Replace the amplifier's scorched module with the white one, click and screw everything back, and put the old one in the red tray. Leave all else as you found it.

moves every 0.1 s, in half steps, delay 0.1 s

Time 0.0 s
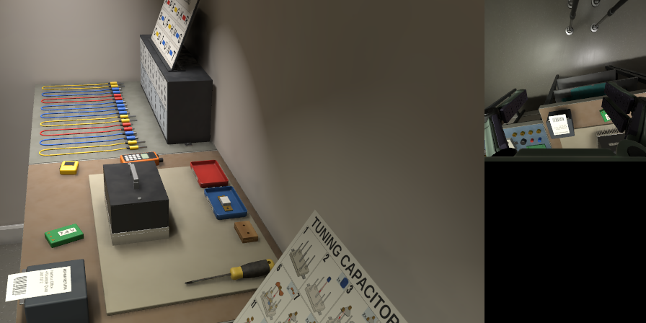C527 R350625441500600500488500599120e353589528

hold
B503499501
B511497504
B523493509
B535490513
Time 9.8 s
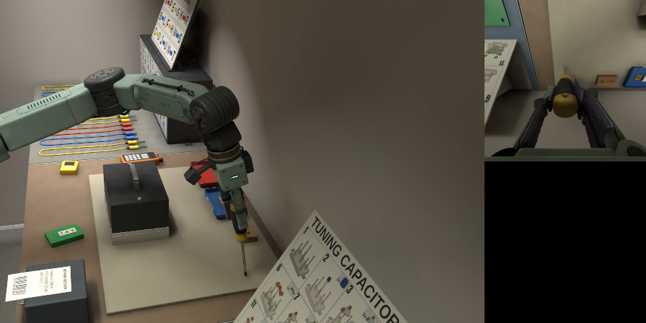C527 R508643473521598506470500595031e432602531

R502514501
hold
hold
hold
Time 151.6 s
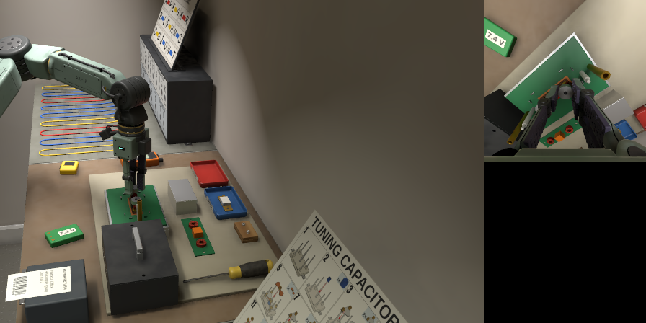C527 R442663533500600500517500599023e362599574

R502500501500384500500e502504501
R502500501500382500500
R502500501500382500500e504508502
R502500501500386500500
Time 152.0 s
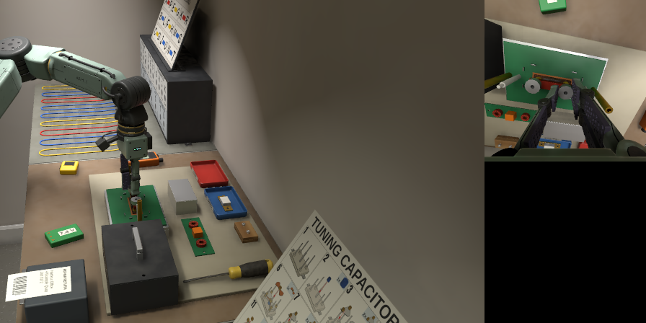C527 R443663532500600499435500576023e363599574

R502500501500386500500e503500499
R502500501502384501500e502502501
R501500503502382501500
R499500502500386500500e498496499
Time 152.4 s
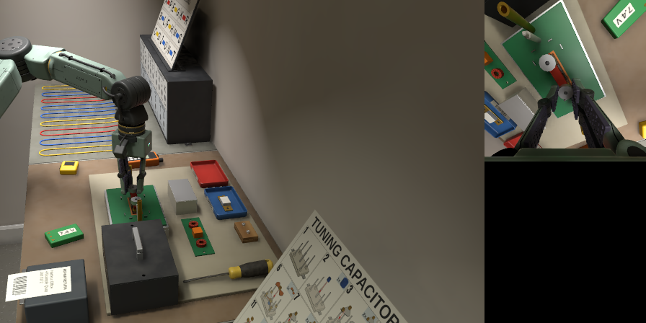C527 R443663533500600500400500500023e362598574

R499500502500392500500
R500500500499432502500
R500500500499476502500
hold
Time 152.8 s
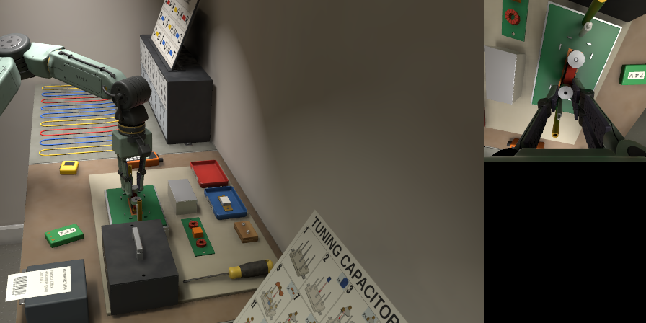C527 R443663533500600500419500441023e362597574

hold
R500500500500500500510
R500500500500500500508
hold
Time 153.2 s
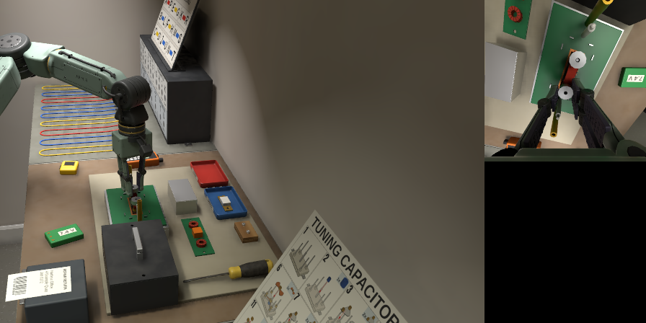C527 R443663533500600500419500441026e362597574

hold
R500500500500526500500
R500500500500572500500
R500500500500604500500
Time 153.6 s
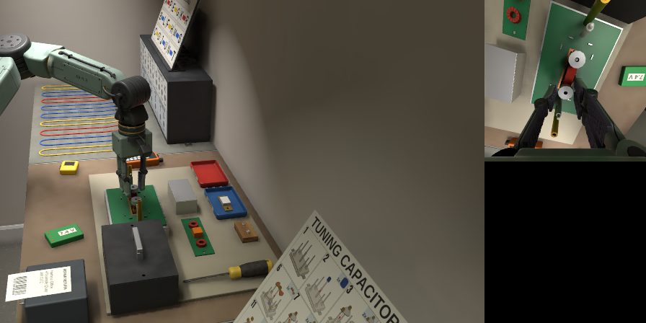C527 R443663533500600500411500454031e363600575

R500500500500612500500e507536509
R500500500500618500500
R501500498500614500500
R500502500500612500500e508534506
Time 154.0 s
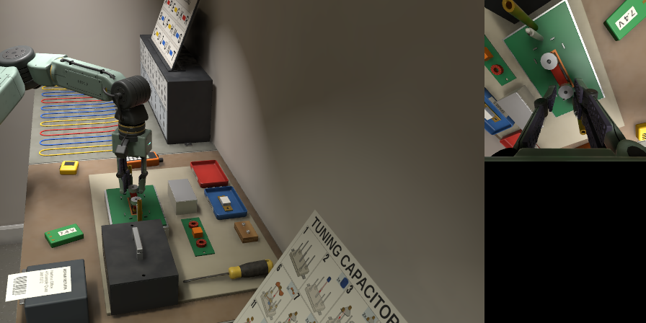C527 R443663533500600499407500537031e364609577

R498500499500616500500
R498500499500614500500e510526502
R500500500500616500500
R500500500500614500500e506520502
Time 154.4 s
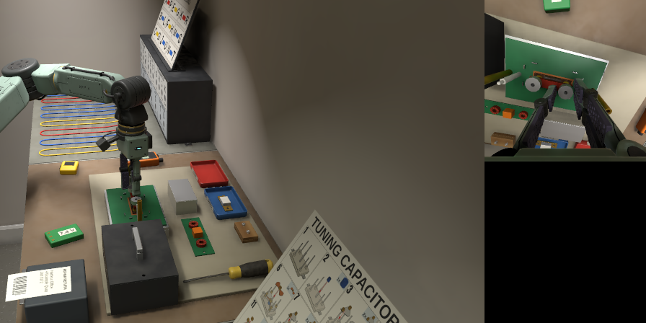C527 R443663533500600499458500591031e365614578

R500500500500614500500e498490499
R500500500500616500500e497496501
R498500499500616500500e501514503
R500502500500616500500e498492499
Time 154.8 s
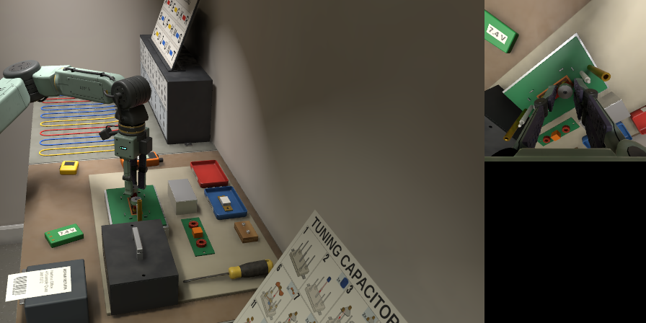C527 R443663533500600499551501586031e366617578

R500500500500618500500e498490499
R499498502500614500500e502510501
R500500500498614499500e498496499
R500502500500616500500e498492499
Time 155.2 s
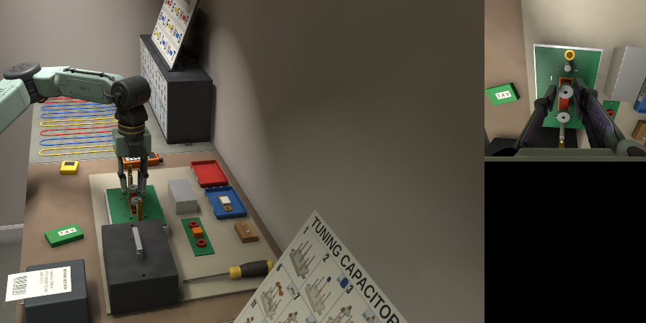C527 R443663533499600500599501515031e366616578

R500500500500614500500
R500500500498616499500e498496499
R501500503498614499500e494486499
R499498502501618498500
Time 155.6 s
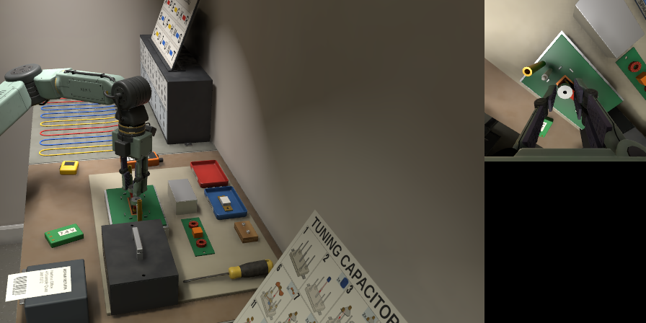C527 R443663533499600499583500444031e366616578

R500500500500618500500e500500500
R500502500500616500500e499486497
R500500500500614500500e502506501
R500500500498588499484
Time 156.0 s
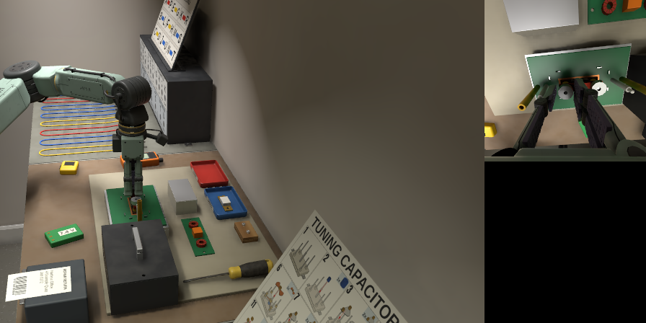C527 R443663533499600500510500400031e366615578

R502500501500544500500
hold
hold
R500500500
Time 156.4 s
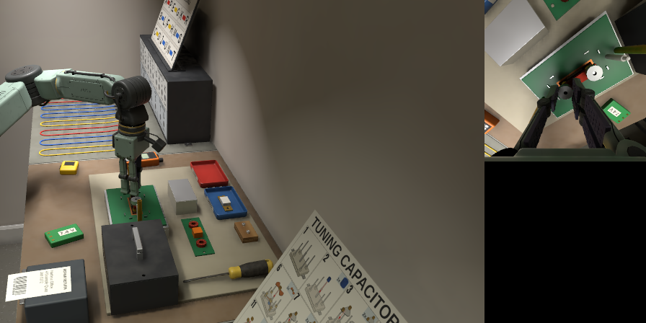C527 R443663533499600500469500405023e367618578

hold
hold
hold
R500500500500474500490e496490500
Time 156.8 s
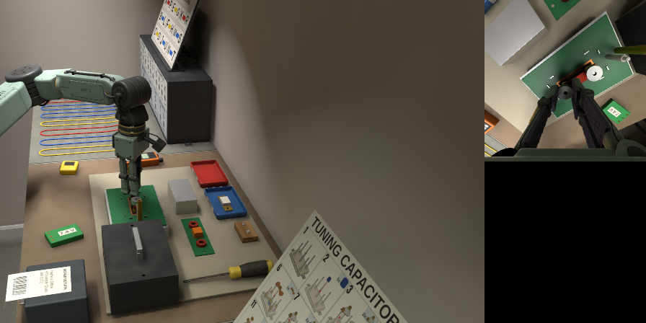C527 R443663533499600500469500405023e367618578

R500500500500428500500
R500500500500396500500e490472498
R498500499500386500500
R498500499500384500500e489466495
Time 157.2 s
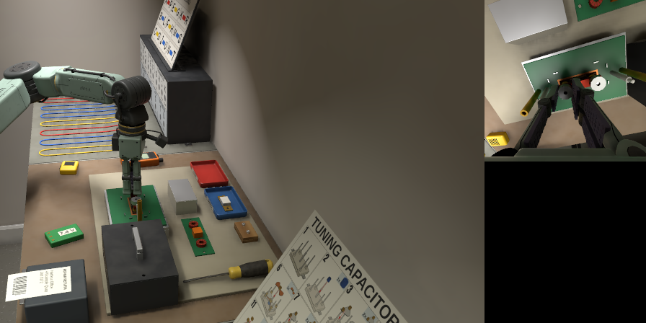C527 R443663533500600500525500403022e365613578

R498500499500384500500e492462492
R498500499502386501500e492460492
R501500498500384500500
R501500498500386500500e496462489
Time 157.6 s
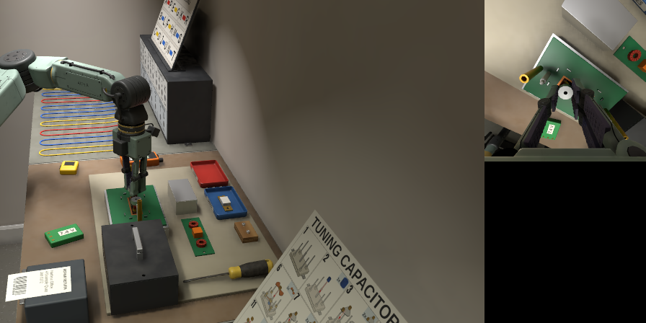C527 R443663533500600500590500457022e363605576

R501500498499382502500
R501500498500386500500
R501500498501384503500e502486496
R501500498499386502500
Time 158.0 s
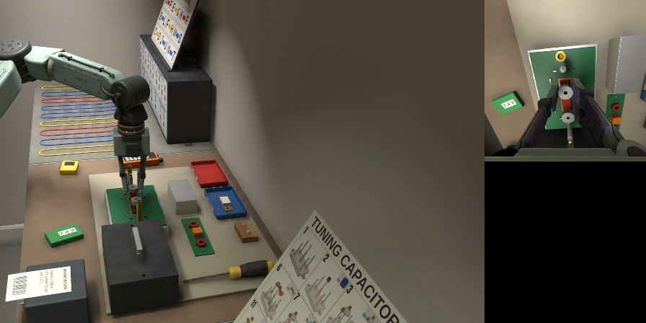C527 R442663533500600500591500542022e362599574

R501500498500386500500e502502501
R501500498500386500500
R503500499500386500500e503510503
R503500499500384500500
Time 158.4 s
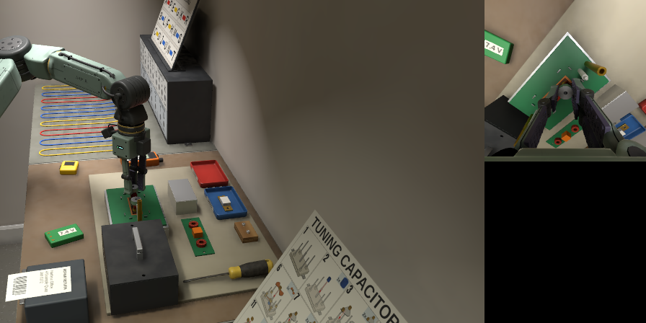C527 R442663533500600500526500596022e362599574

R503500499500386500500e502504501
R502500501500386500500e502504501
R502500501500386500500e500498500
R502500501500386500500e503500499
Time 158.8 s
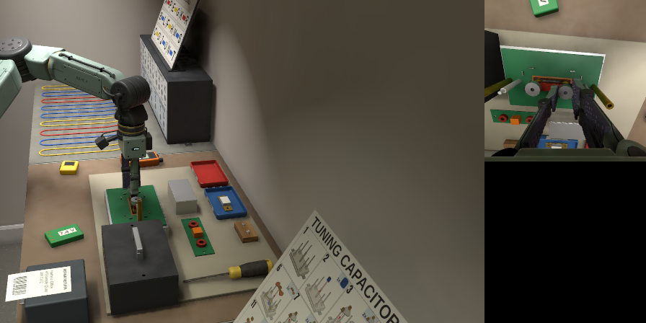C527 R443663533500600500444500583022e363599574

R502500501500382500500
R502500501500384500500e502504501
R502500501500384500500
R502500501500386500500e501496498
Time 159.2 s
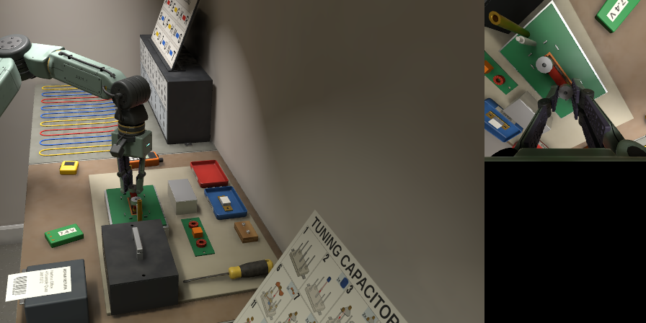C527 R443663533500600500401500511022e362599574

R500500500500384500500e501498498
R500500500500410500500
R500500500499456502500
hold
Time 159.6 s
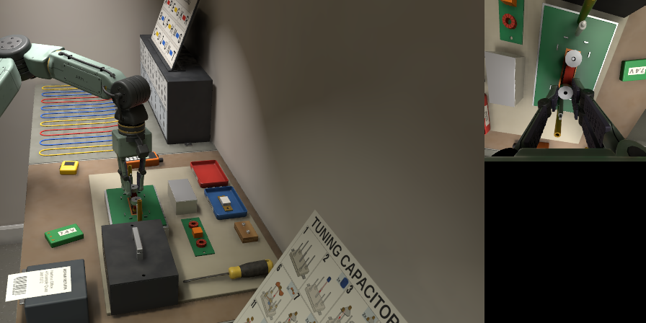C527 R443663533500600500416500445022e362598574

hold
R500500500500502500510
R500500500500502500508
hold
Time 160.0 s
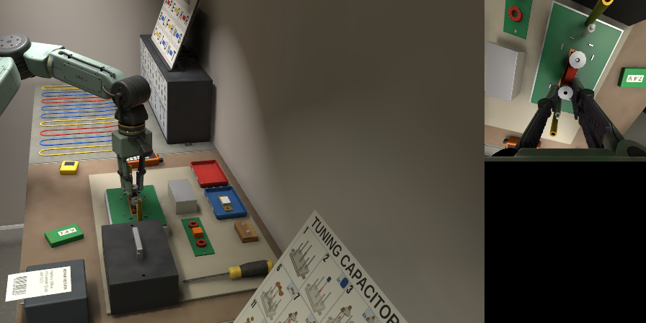C527 R443663533500600500419500441024e362597574

hold
R500500500499508502500
R500500500500548500500
R500500500500590500500
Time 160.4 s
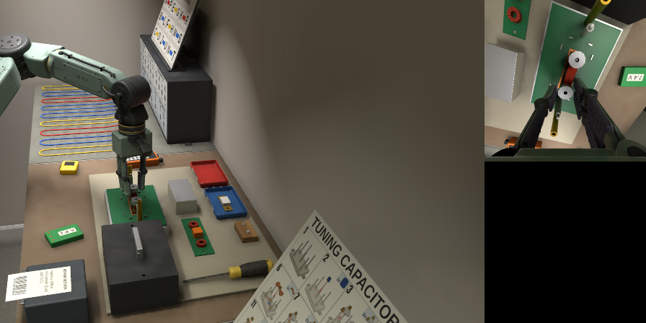C527 R443663533500600499418499443031e362598574

R500500500500612500500e506538511
R500500500500614500500
R500500500500616500500e507538509
R500502500500614500500
